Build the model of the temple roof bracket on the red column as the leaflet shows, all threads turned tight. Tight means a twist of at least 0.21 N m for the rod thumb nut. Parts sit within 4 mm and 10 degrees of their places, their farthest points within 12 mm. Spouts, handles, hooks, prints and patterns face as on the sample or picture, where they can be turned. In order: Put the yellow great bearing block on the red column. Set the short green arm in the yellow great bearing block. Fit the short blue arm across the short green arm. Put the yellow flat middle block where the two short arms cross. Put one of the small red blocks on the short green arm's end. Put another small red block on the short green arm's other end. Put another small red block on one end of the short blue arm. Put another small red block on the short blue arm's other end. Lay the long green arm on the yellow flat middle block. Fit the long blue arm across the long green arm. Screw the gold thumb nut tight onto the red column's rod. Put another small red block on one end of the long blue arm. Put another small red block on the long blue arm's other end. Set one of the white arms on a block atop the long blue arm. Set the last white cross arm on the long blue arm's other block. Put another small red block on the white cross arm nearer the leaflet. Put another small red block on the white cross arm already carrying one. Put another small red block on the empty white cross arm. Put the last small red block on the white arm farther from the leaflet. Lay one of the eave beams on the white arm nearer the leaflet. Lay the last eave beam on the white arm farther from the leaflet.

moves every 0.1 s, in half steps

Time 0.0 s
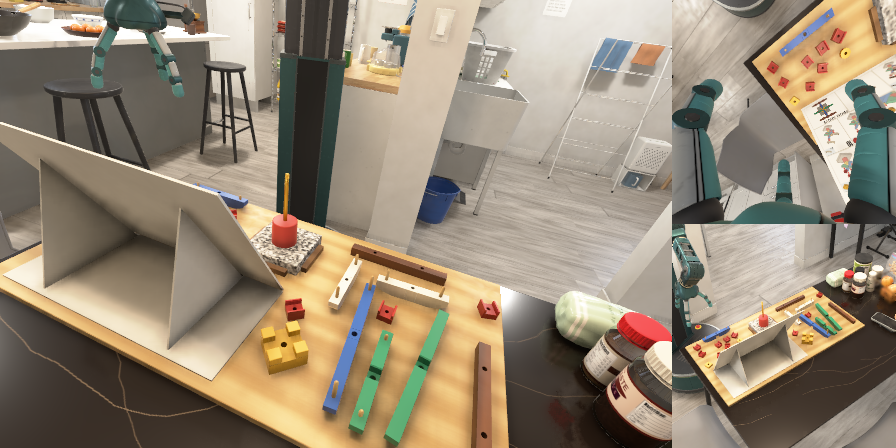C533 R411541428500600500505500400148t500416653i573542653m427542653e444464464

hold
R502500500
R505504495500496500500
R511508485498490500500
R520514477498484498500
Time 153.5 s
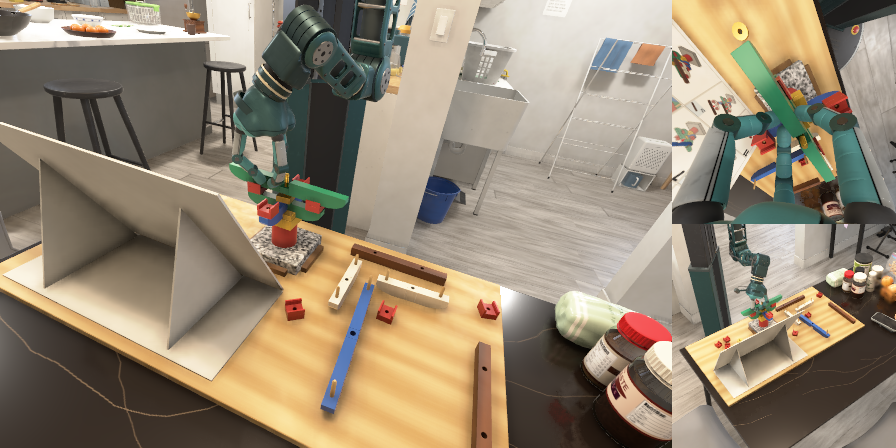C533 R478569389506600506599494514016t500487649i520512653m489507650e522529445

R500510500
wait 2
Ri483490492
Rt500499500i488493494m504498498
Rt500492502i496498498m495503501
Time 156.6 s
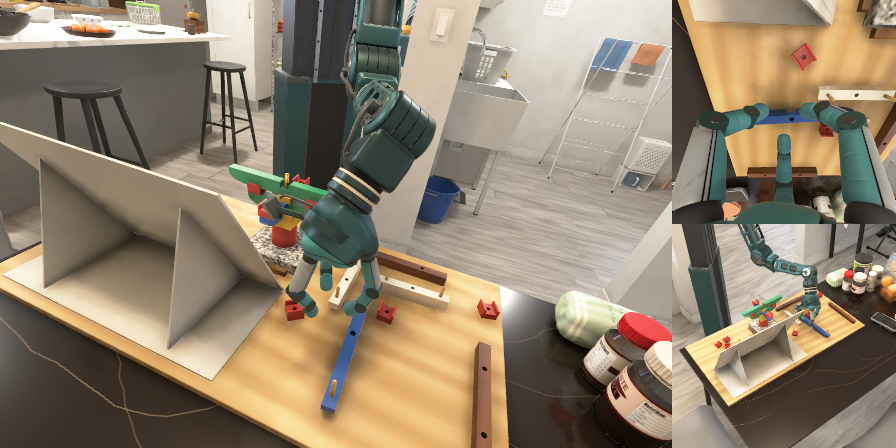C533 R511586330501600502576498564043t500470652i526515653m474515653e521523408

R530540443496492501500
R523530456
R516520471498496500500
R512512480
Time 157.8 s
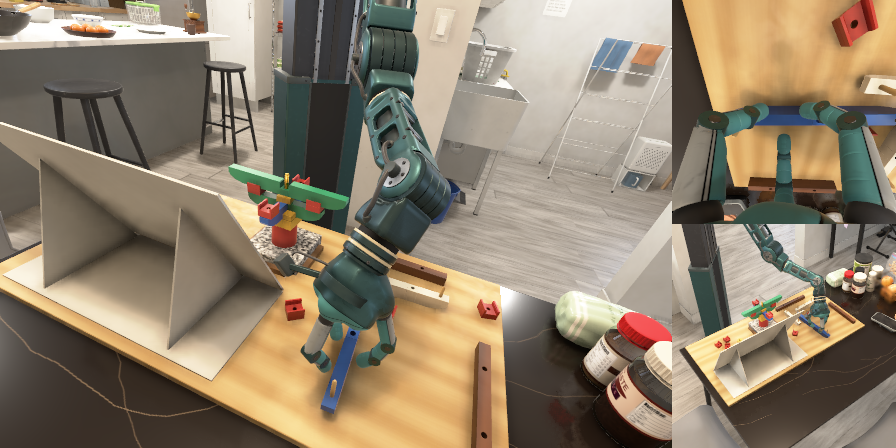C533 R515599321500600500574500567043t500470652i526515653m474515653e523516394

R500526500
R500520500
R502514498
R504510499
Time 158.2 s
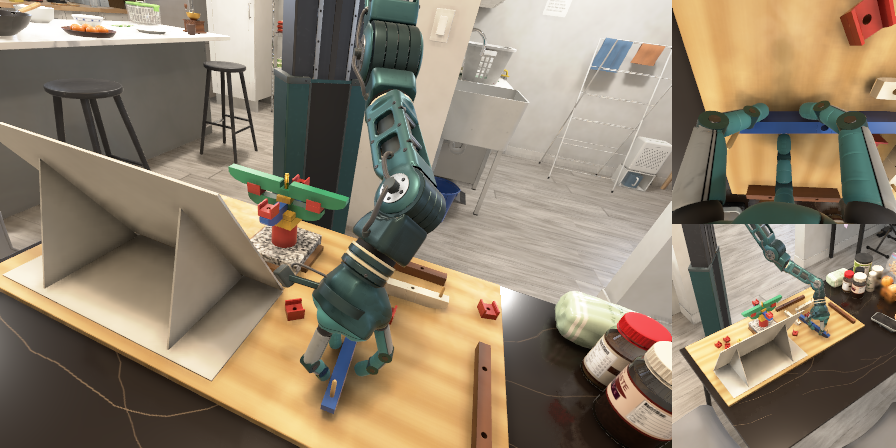C533 R516603321500600500574500567043t500470652i526515653m474515653e524513391

hold
hold
hold
Rt500505500i495497500m506497500
Rt500511500i490494500m510494500
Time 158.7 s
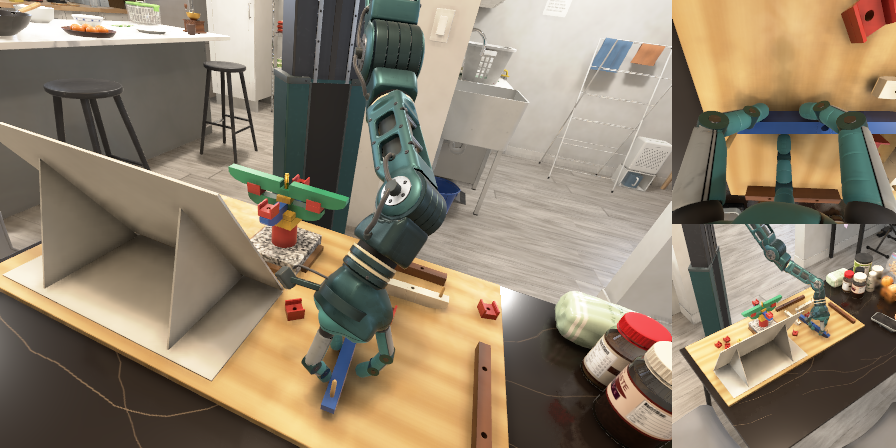C533 R516603321500600500574500567041t500471652i525515653m475514653e524513391

Rt500503499i496498498m505497498
Rt500509497i489493495m512493495
Rt500510496i487492494m513492493
hold
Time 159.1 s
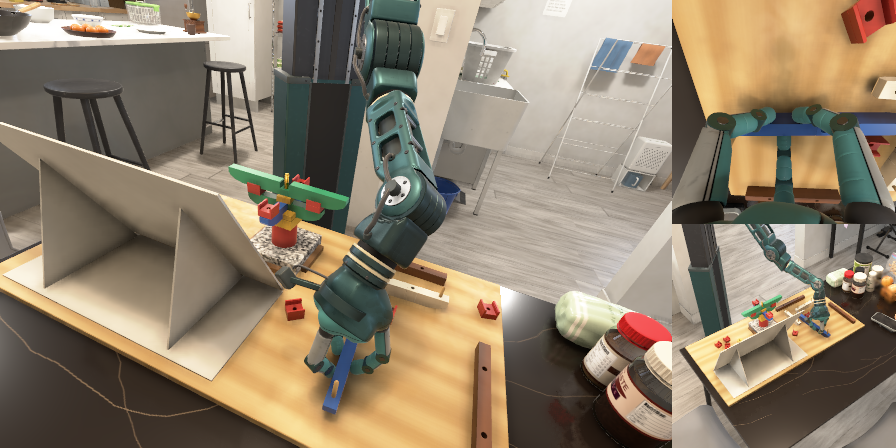C533 R516603321500600500574500567022t500481651i516509650m482510652e524513391

Rt500508497i489494495m516491492
Rt500507497i489494495
Rt500507497
Rt500507497
Rt500507497i489494494m518490491
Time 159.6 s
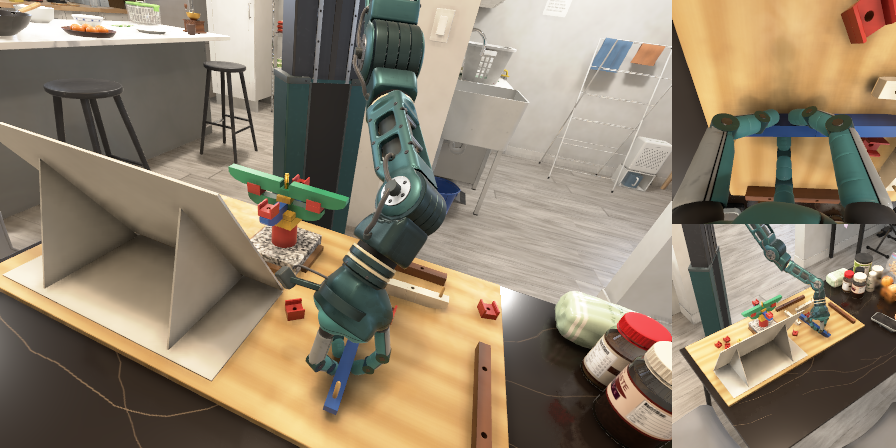C533 R516603321500600500574500567018t500485650i513508650m481511652e524513391

R500492500
R500480500
R500462500
R500446500
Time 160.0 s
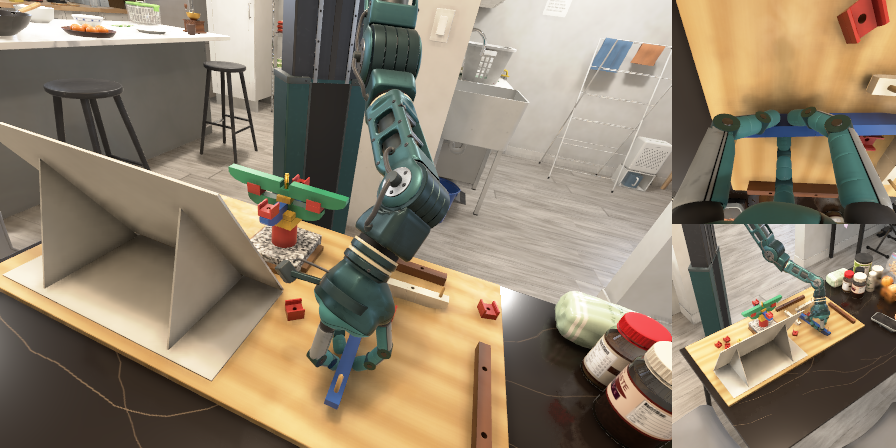C533 R516600321500600500574500567017t500486649i512507650m481511652e524515394

R500426500t500506497i490494494m519489490
R498412502t500507496i489494493m520489489
R494406509t500506497m519489490
R488404518500498498500i490494494
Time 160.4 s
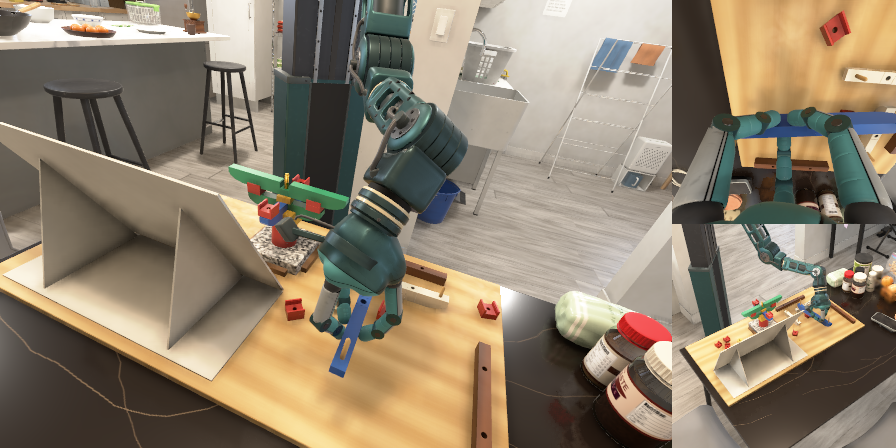C533 R515583322500600499574501567016t500486649i512507649m481511652e523519400

R479410533
R471414543500498498500t500506497i489494493m520488489
R462424560500498498500
R453434574500496498500
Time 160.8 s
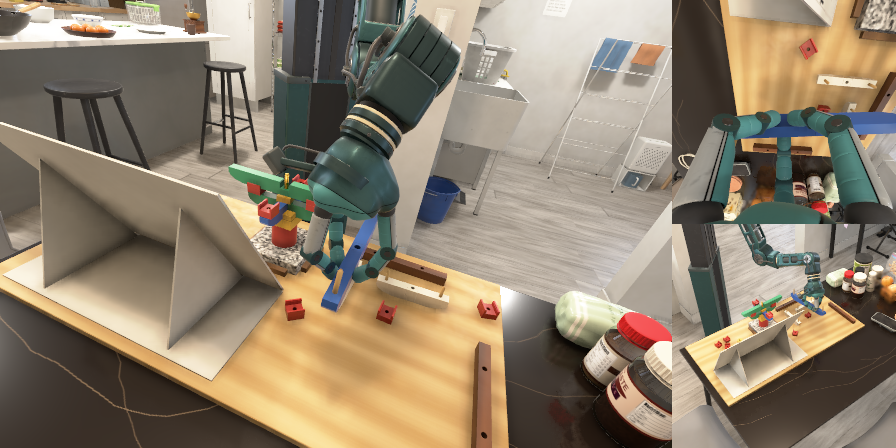C533 R510565330501600499573500568016t500486649i512507649m481511652e520523407

R444448587
R438460596500500498500
R435468601501502496500
R434474605501504496500
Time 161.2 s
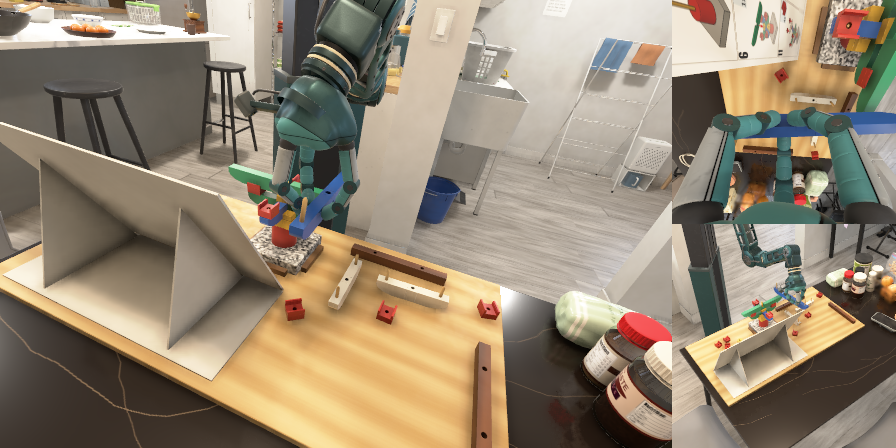C533 R498556349503600498572499569016t500486649i512507649m481511652e517527422

R435476603500506498500
R435482601500508498500
R441488592500510498500
R450500580500512498500
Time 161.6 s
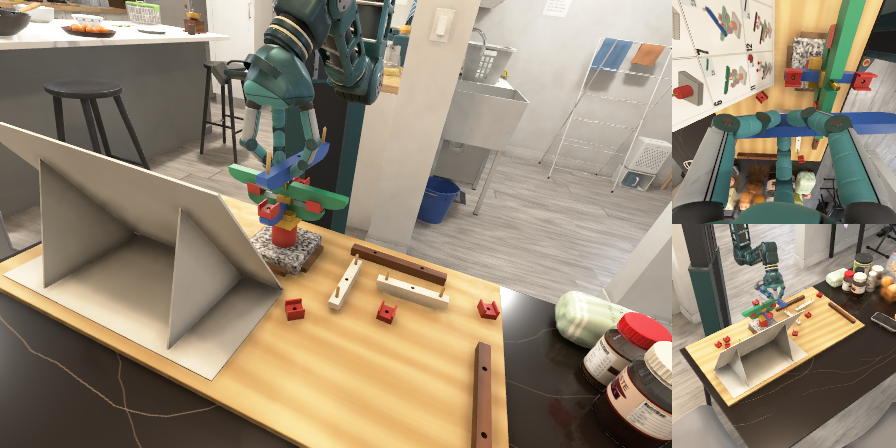C533 R485552370505600497576498565016t500486649i512507649m481511652e517529435

R466514557502510498500
R482526527
R495526507
hold
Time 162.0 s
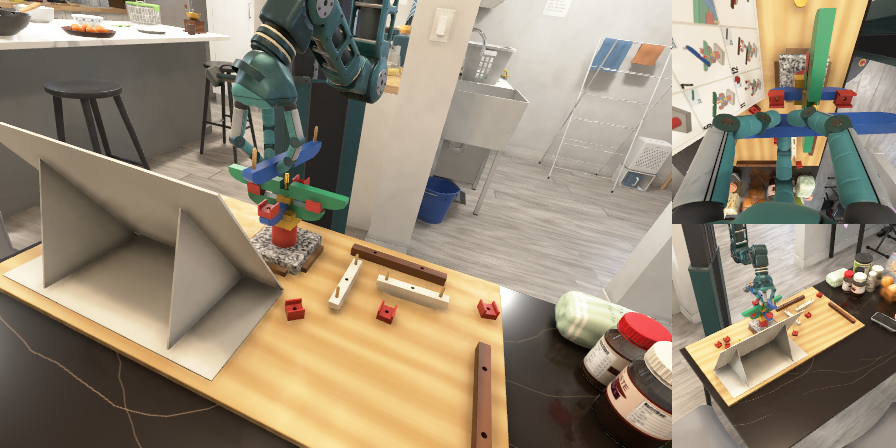C533 R480556378506600498579496562016t500486649i512507649m481511652e520529440

hold
hold
hold
R500500500
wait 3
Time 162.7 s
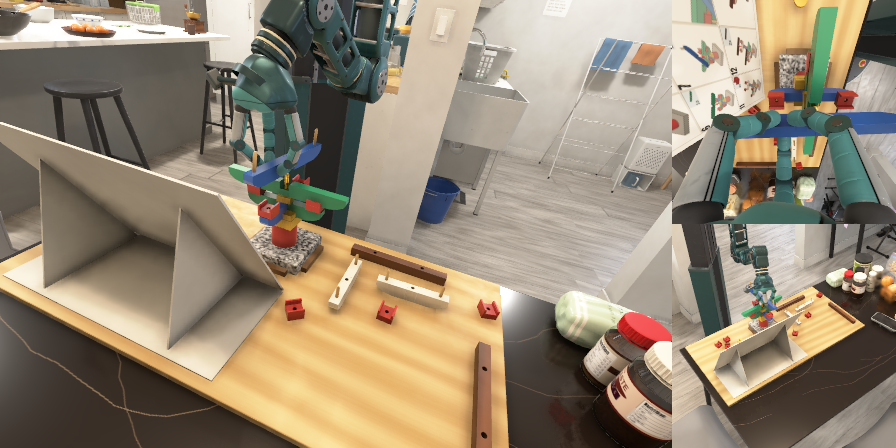C533 R480557378506600498579497562016t500486649i512507649m481511652e520529441

R500506500503498496500
R498514500505498493500
R498522498507496493500
R498526498505496493500
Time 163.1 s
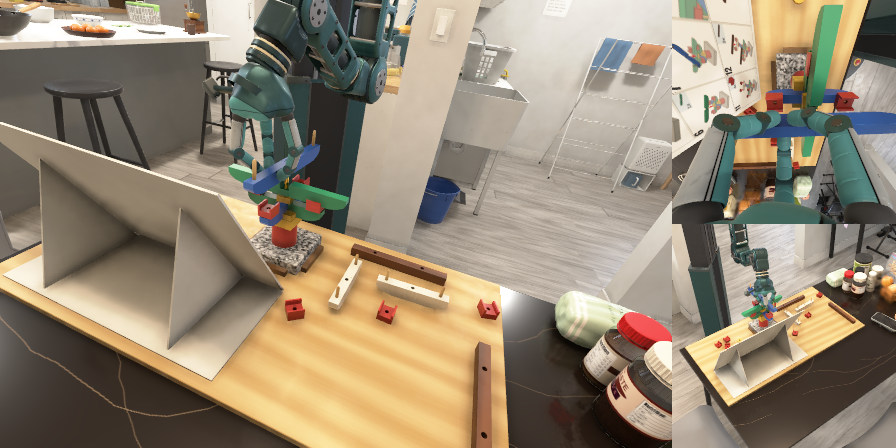C533 R480560377510600502577491563016t500486649i512507649m481511652e519529439

R498526500
R500520500502500498500
R502514500
R500510500
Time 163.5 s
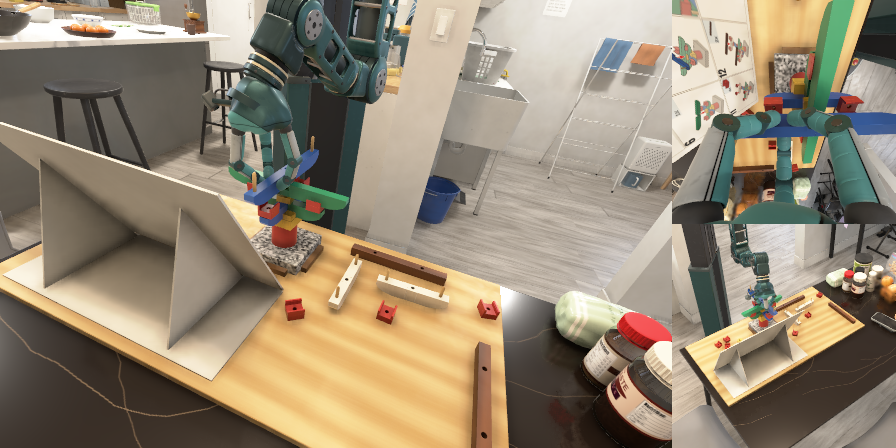C533 R480564377511599503577489563016t500486649i512507649m481511652e519529439

hold
hold
hold
R500504500498500502500
R500506500496500501500
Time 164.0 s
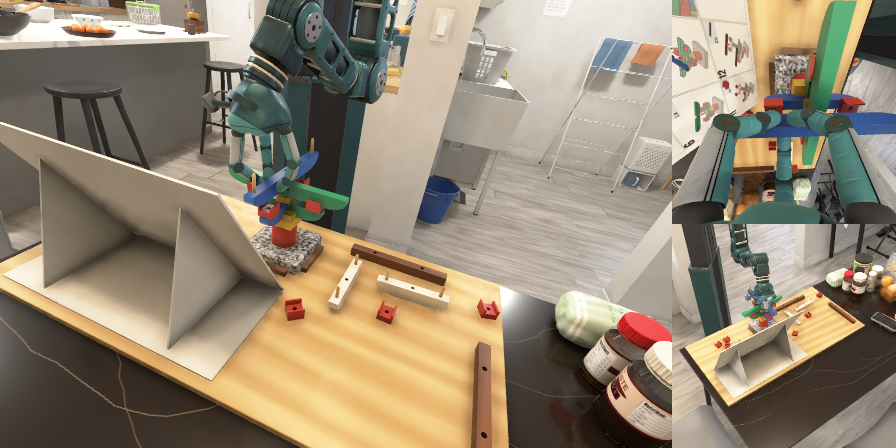C533 R480565377511599503577490563016t500486649i511507649m481511652e519529440

R502508500495500503500
R500508500495500503500
R500506498
R501504496
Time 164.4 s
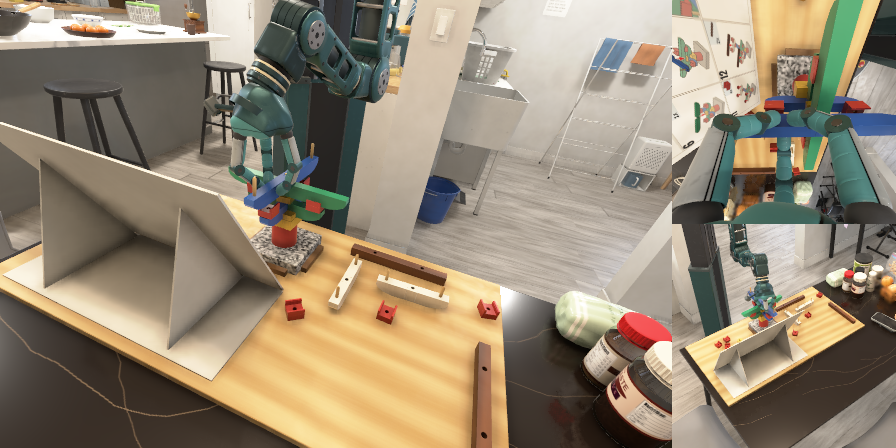C533 R480566377509600500577493564016t500486649i511507649m480511652e521529442

hold
R502502498
R502500500t500506497
R500502502
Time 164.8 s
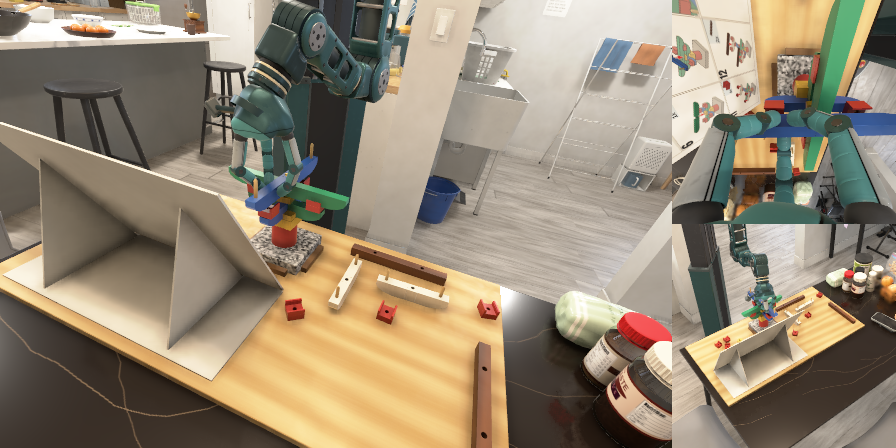C533 R481567377509600500577493564016t500487649i511507649m480511652e521529443

R497502504
R496502501
R496500499i490494494
R497500495
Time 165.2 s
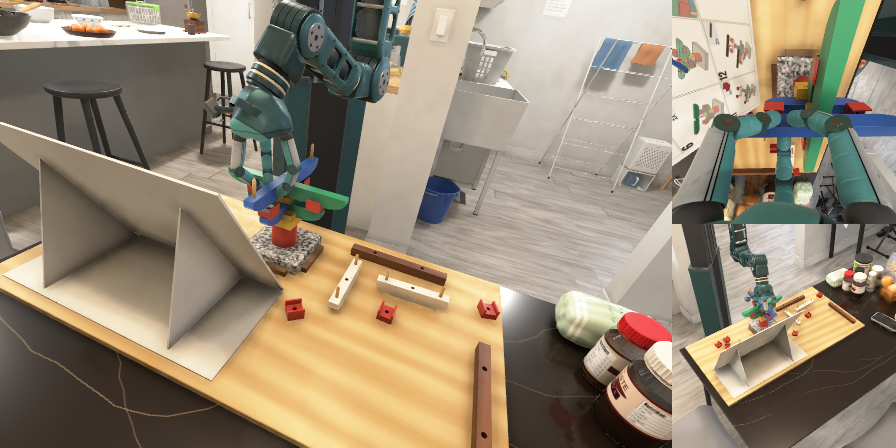C533 R480567378509600500577493564016t500487649i511506649m480511652e521529442

R499502496
R503502494
hold
R504502499
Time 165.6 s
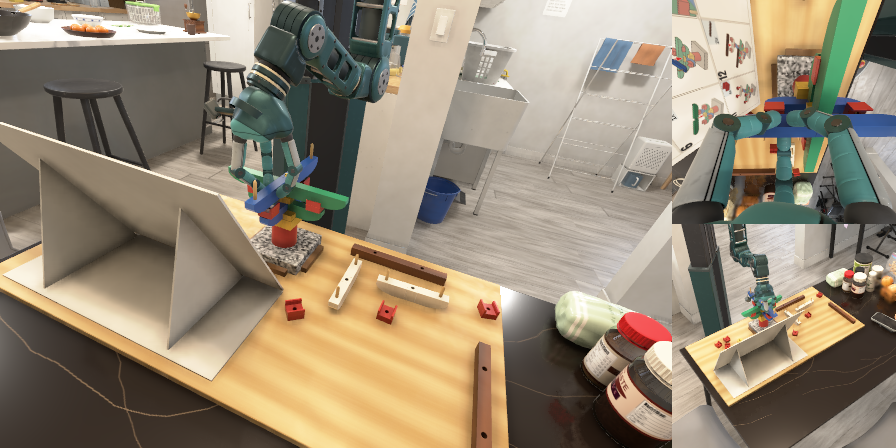C533 R480567377509600500577493564016t500487649i511506649m480511653e521529442

R502502500
R500504500
R498504500
hold
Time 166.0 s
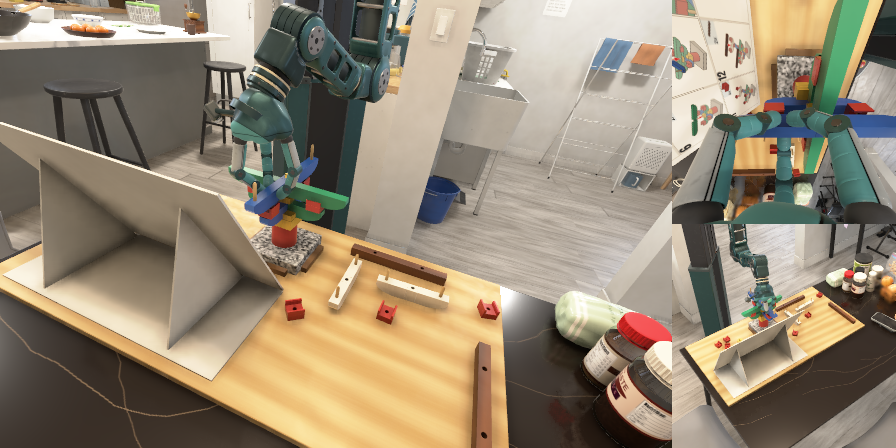C533 R480568377509600500577493564015t500487649i511506649m480511653e521529443

hold
hold
R500504498502500498500
R500510498505500497500
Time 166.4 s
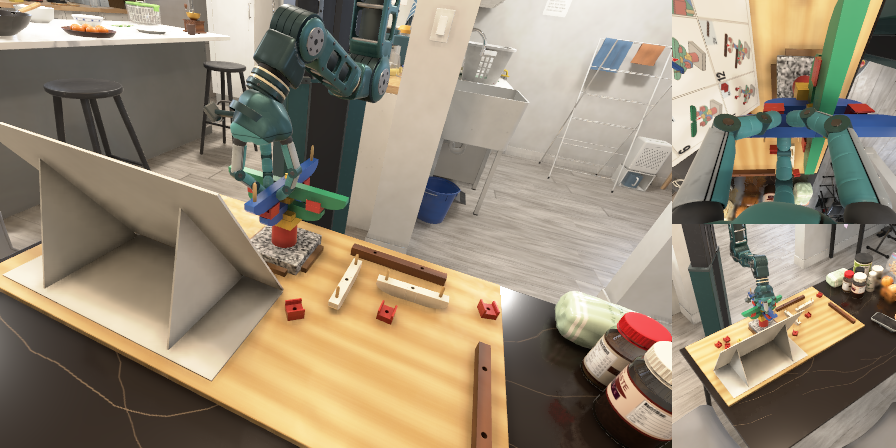C533 R480569377510600501577492564015t500487649i511506649m480511653e521529443

R500508498505500497500
R500504500
hold
hold
R500504500
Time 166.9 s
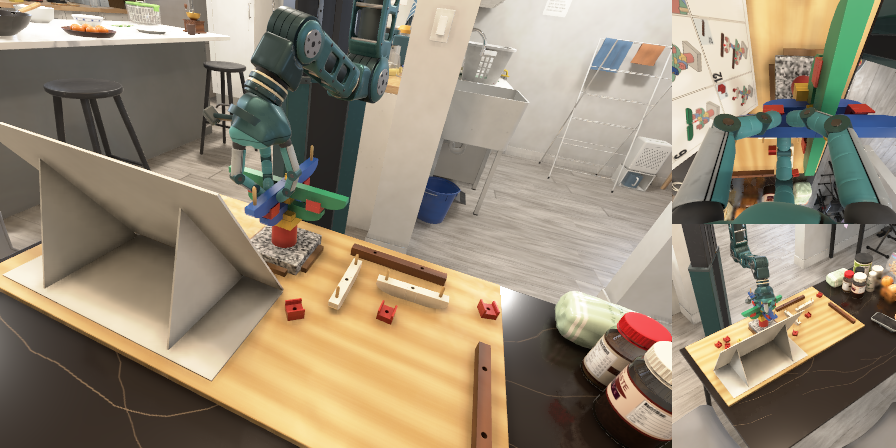C533 R480570377511599502576490564015t500487649i511506649m480511653e520529441

R500506500
R500504498500498500500
R502502498500496500500
hold
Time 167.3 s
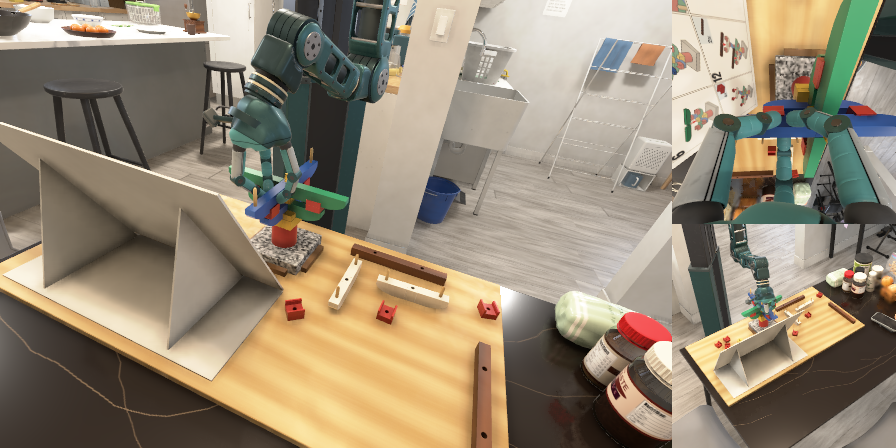C533 R480570377511599503576490565015t500487648i511506649m480511653e521529442

R500502500500500500500
hold
hold
hold
Rt500503499i493496496m518489491
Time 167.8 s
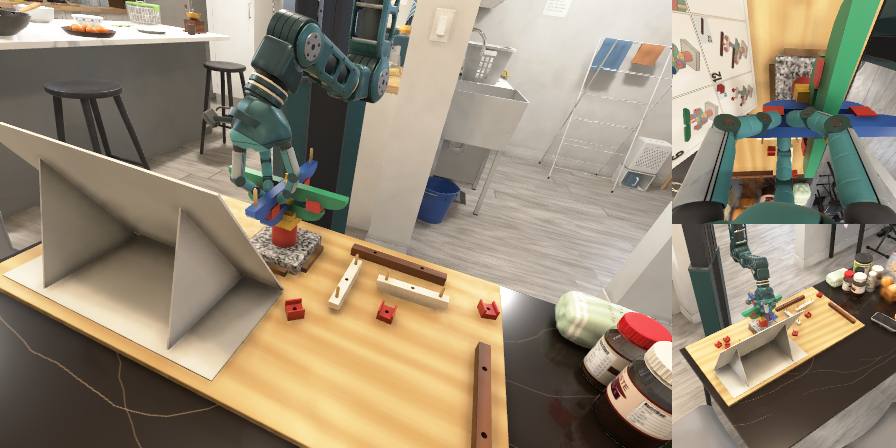C533 R480571377511599503576490565015t500487648i511506649m480511653e521529442

Rt500497501i500500499m510494495
Rt500489503i509505503m501500499
Rt500487504i512507504m498501500
Rt500488504i512507504m497502500
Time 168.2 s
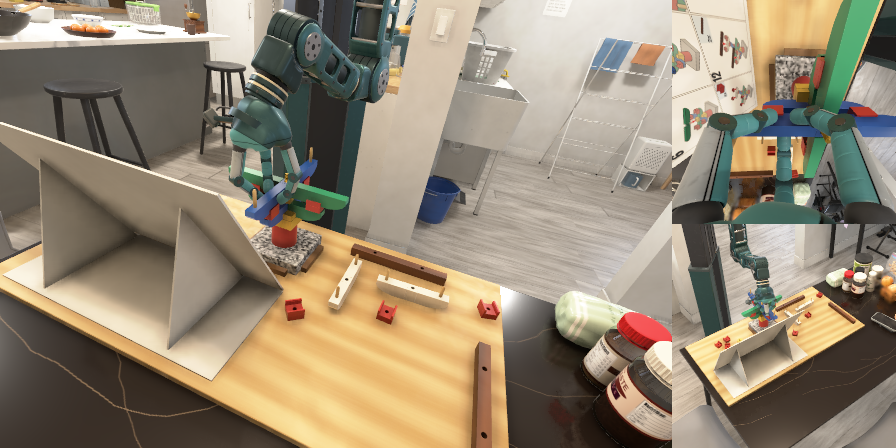C533 R481570377511599502576490565026t500481650i517510651m479512653e521529442

Rt500490503i507504502
Rt500491502m499501500
Rt500495501i503502501
Rt500499500
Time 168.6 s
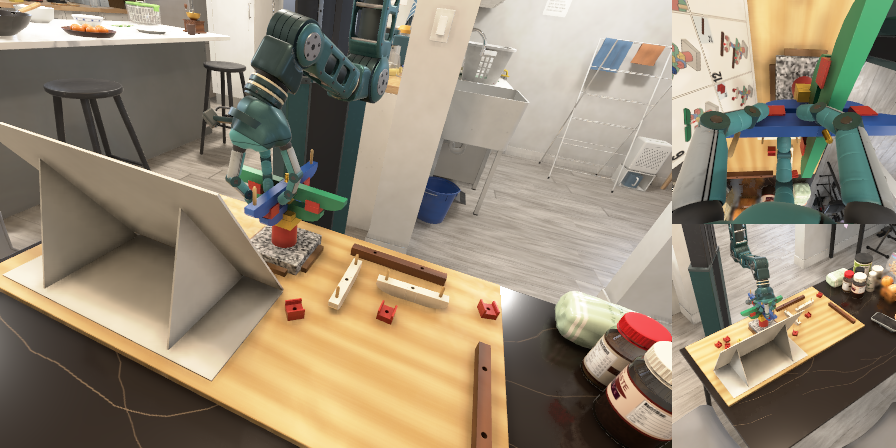C533 R480571377511599503576490565038t500470653i523513652m477513653e521529442

Rt500503500
hold
R500488502500502500500t500497499i507504500m496502500
R500466502i508505500
R490450510500518500500
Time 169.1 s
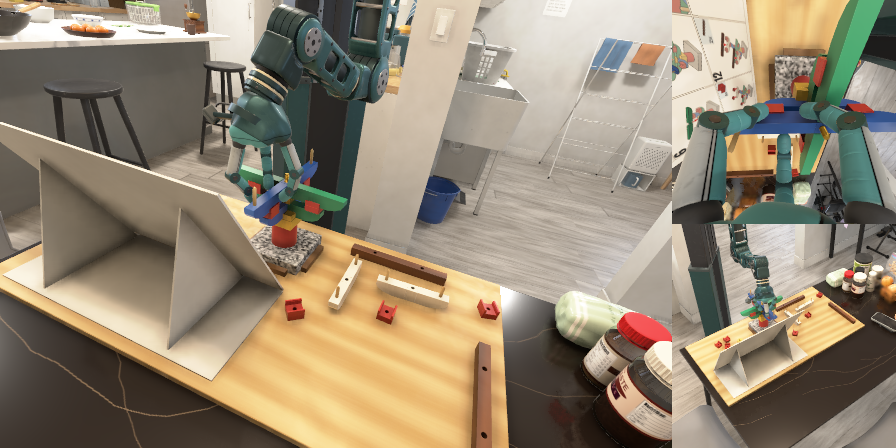C533 R480568378511599503576490564045t500469652i528516653m475515653e520529441

R474450528498544502500t500499500i501500500
R461464545495568503500i498499500
R453482554496580501500i497498500
R450496555494584499500
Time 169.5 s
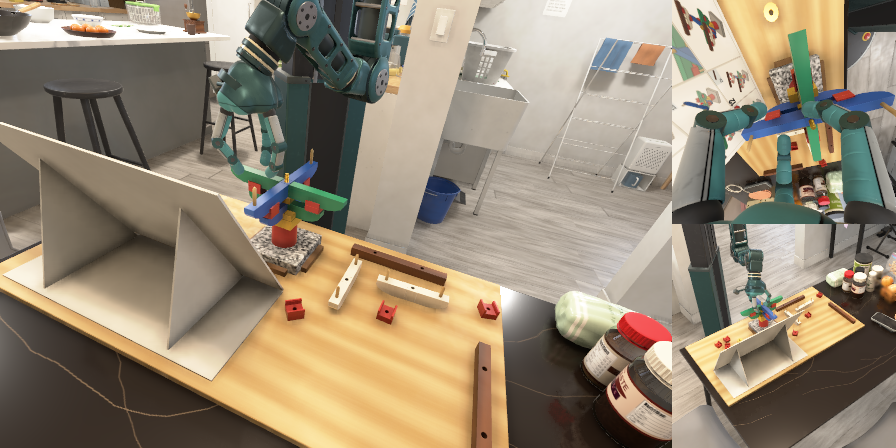C533 R473560385509599496596492528047t500468652i528516653m473515653e520529441

R450502557494586497500
R450504555494584497500
R451504553495582495500
R456504548495574493500
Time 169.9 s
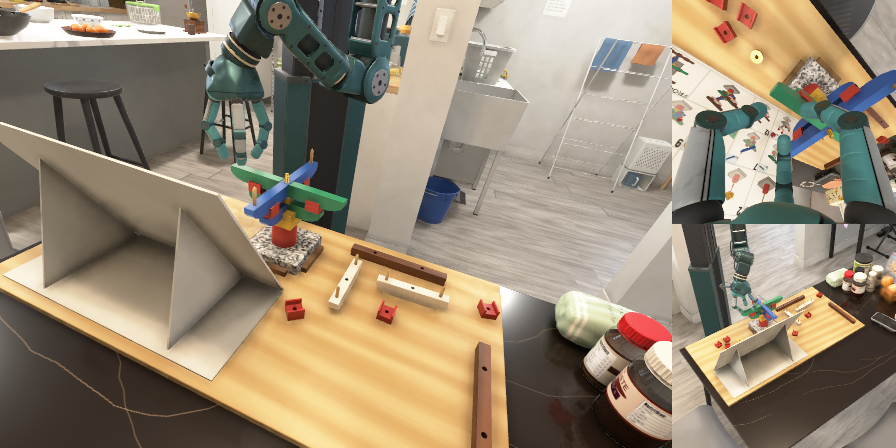C533 R463561396507599486595489470046t500468652i527516653m473515653e520529440

R463504542495564493500
R471502533495550493500
R479502524497536495500
R487500514498522498500
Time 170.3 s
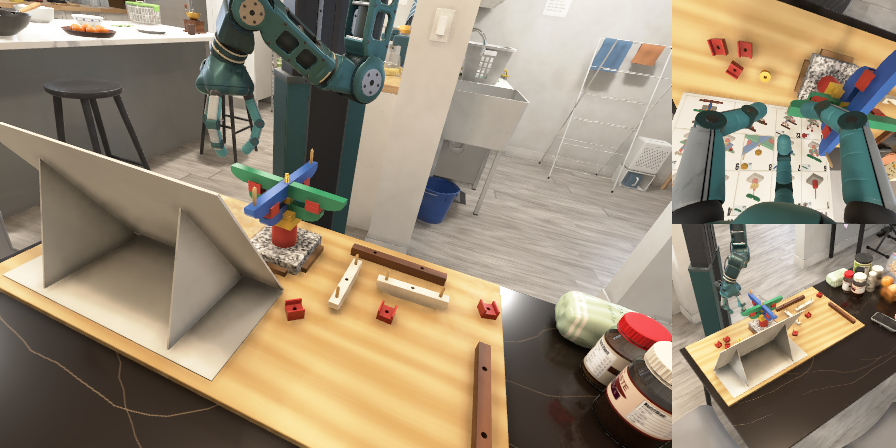C533 R457561403505598479576483438046t500468652i527516653m473515653e517529438

hold
hold
hold
hold
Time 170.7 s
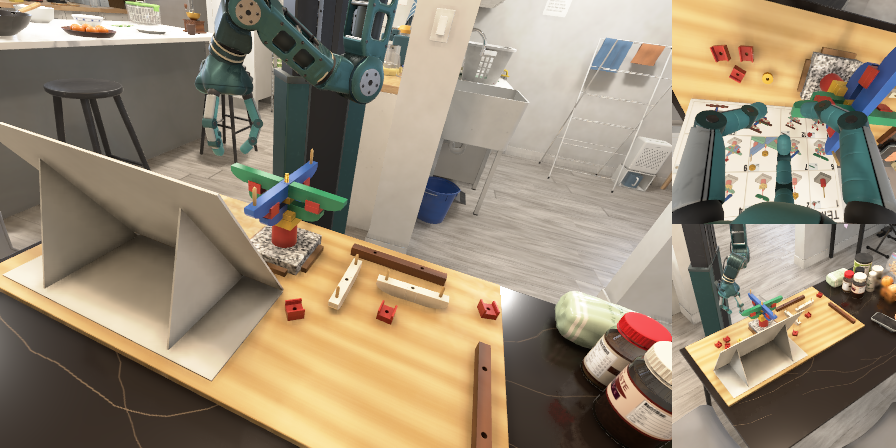C533 R456561404505598479574482435046t500468652i527516653m473515653e516529438

R501520496
R502538492502498500500
R501542494
R501532496
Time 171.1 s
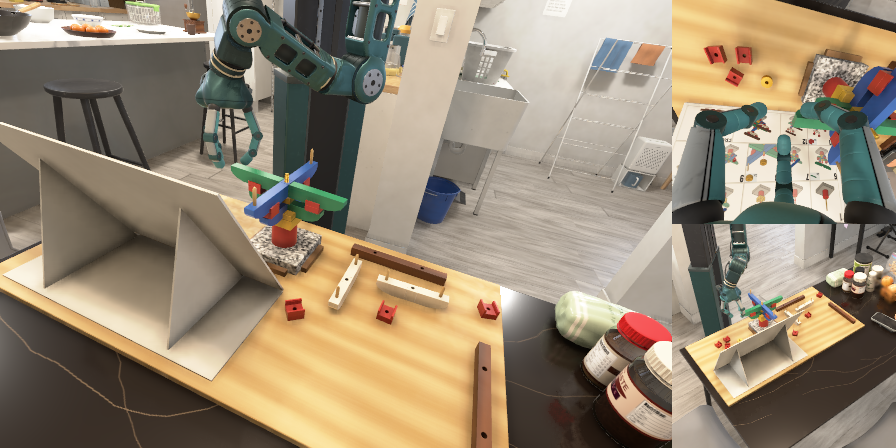C533 R456568403505598480574483435046t500468652i527516653m473515653e518529439

R499518496
R497506493
R496500491
R496500491
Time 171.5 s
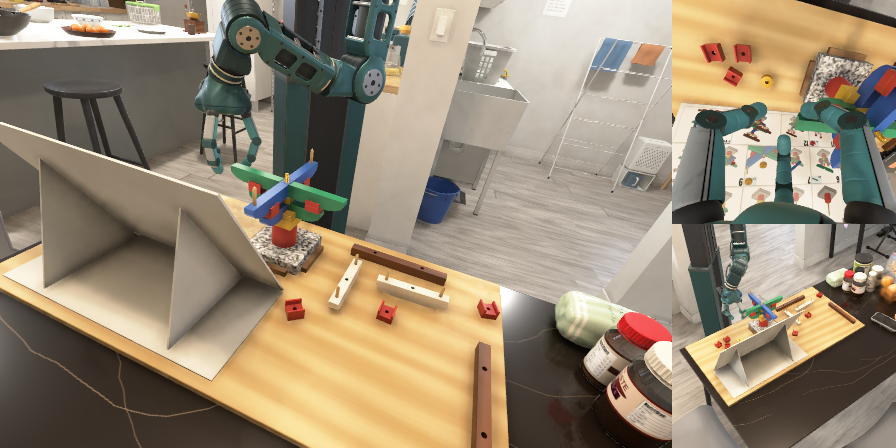C533 R456569401505598480574483435046t500468652i527516653m473515653e517529439

R497500493
R499500496
hold
hold
hold
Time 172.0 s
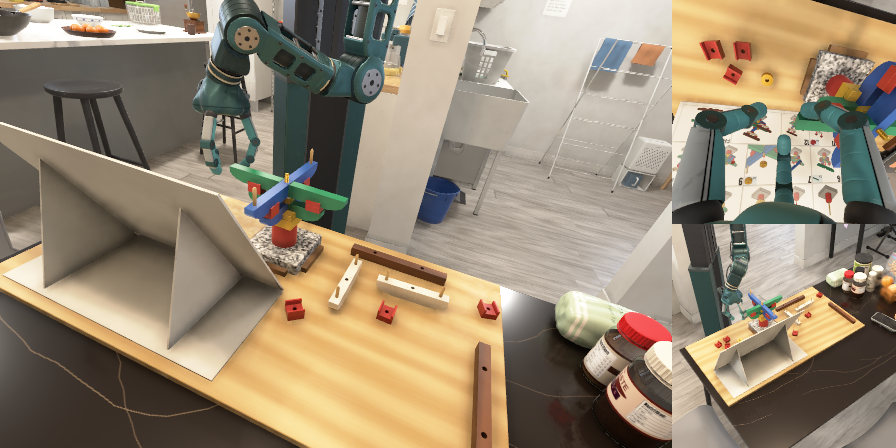C533 R455569401505598480574483435046t500468652i527516653m473515653e517529438

R498500498
hold
R498500498
hold
hold
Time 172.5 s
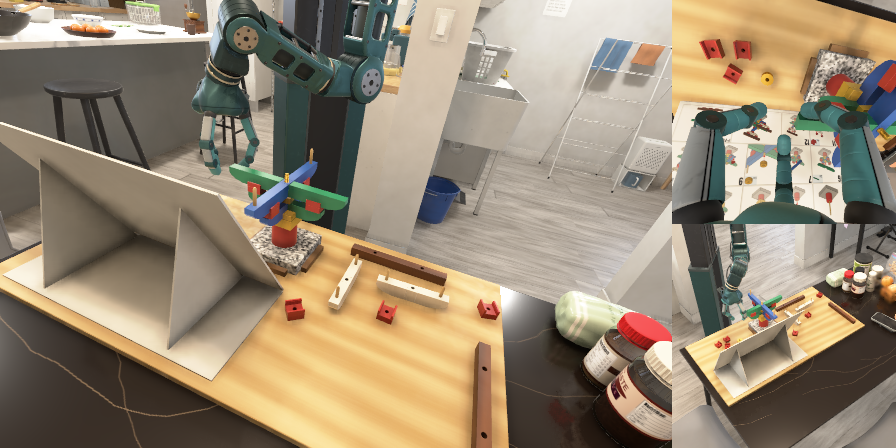C533 R455569400505598480574483435046t500468652i527516653m473515653e516529438

hold
R501500504
R504496509
R504486511
R502474511
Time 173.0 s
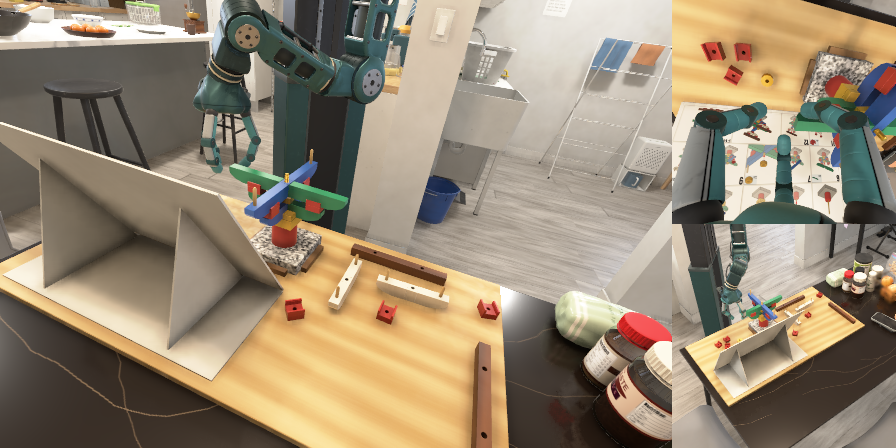C533 R456568402505598480574483435046t500468652i527516653m473515653e517529438

R498470508
R499476506
R499486504
hold
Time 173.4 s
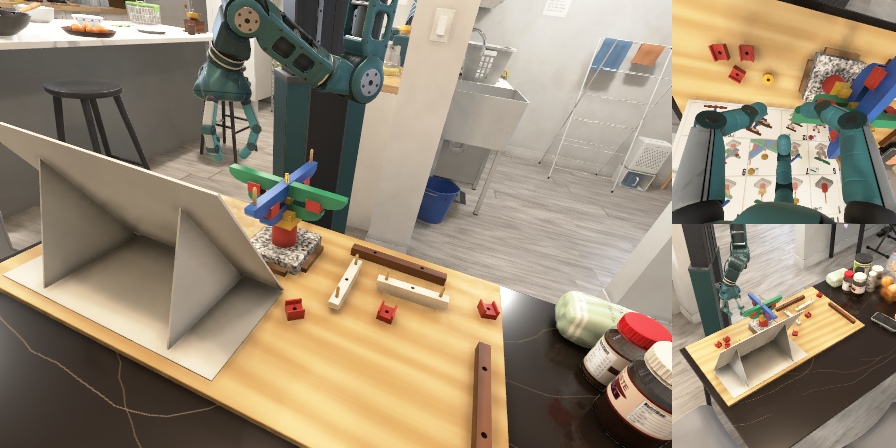C533 R455564403505598480574483435046t500468652i527516653m473515653e516529438

hold
hold
R504494478500490502500
R511488455499476504500
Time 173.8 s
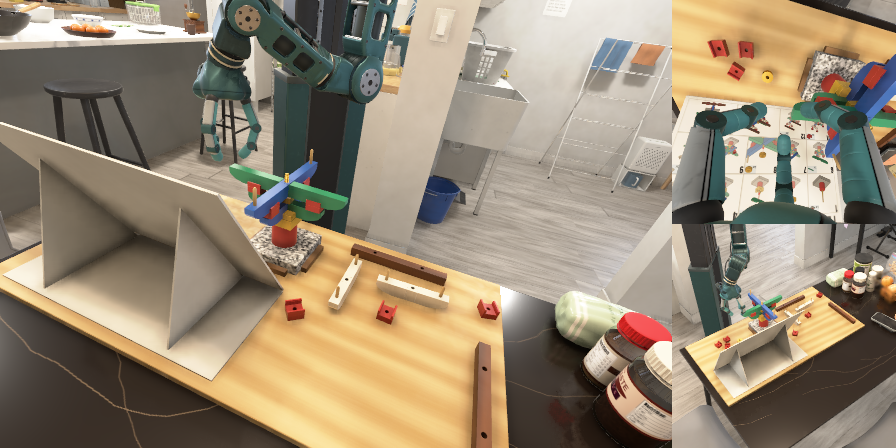C533 R456563401505598480577484439046t500468652i527516653m473515653e516529438

R518482428498460508500
R524480411498452510500
R526476397496446511500
R529474392496446511500
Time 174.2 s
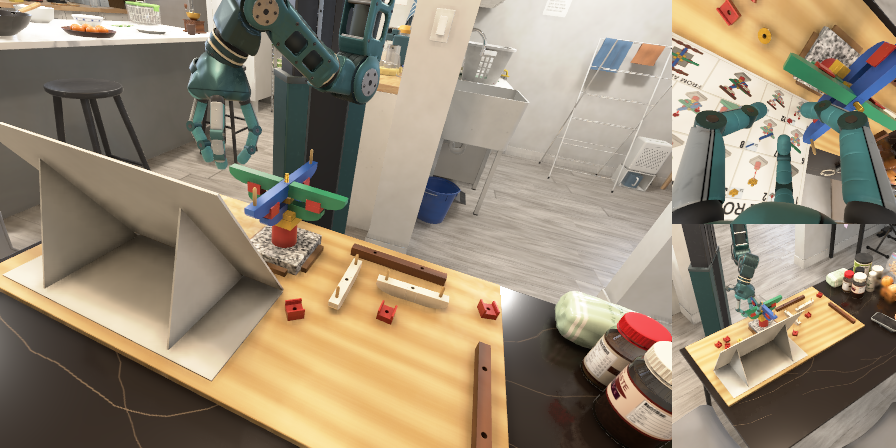C533 R461558382504598480594489469046t500468652i527516653m473515653e514529434

R529476392496448509500
R527480395496452509500
R521494412496460507500
R517510432497468506500
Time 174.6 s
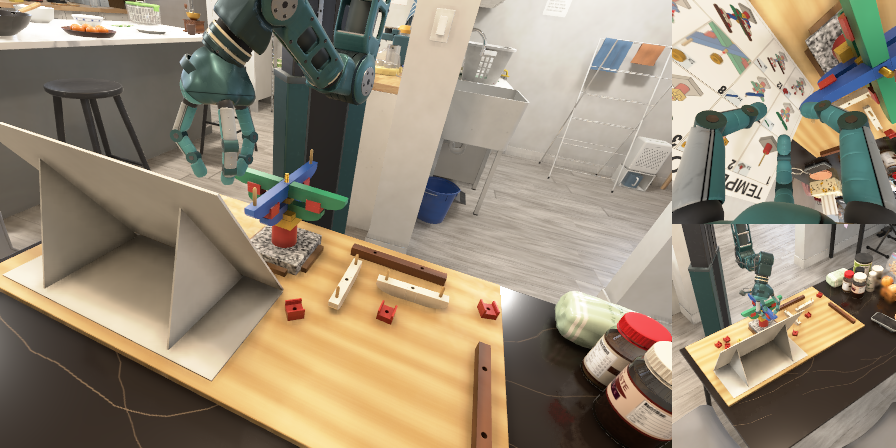C533 R466556362504598481600495500046t500468652i527516653m473515653e511527425

R512524462497482504500
R505528487
R500520500
hold
